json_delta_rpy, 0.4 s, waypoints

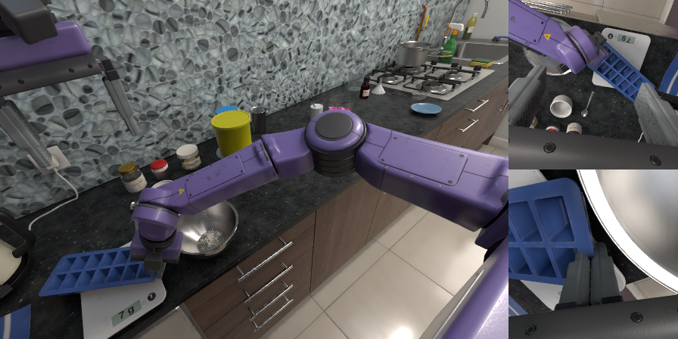R 545 163 43, 18 31 -93, -47 -81 -36, 6. L 488 133 413, 0 0 -100, 0 100 0, 94. Camera 142 97 542, 69 -40 -61, -57 -82 -11

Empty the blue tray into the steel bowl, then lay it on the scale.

{"right": {"position": {"x": 0.1, "y": -0.1, "z": 0.1}, "rotation": {"roll": 0.1, "pitch": 0.0, "yaw": 0.0}, "grip": 0.26}, "left": {"position": {"x": -0.1, "y": -0.3, "z": 0.1}}}
